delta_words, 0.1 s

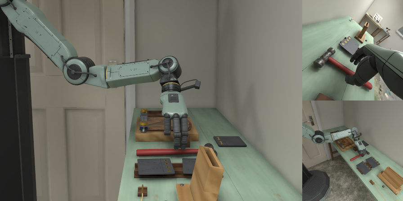R 89 339 1214, 0 100 0, 3 0 -100, 54, tips 20 20 148, 31 93 150, 9 93 150, -14 48 80. Base. Camera 1210, 0 16 99, 100 0 0

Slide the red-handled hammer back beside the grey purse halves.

R left 8 up 36 ccw 2 open 1t500498500i500501500m500501500r500500499 B500500500
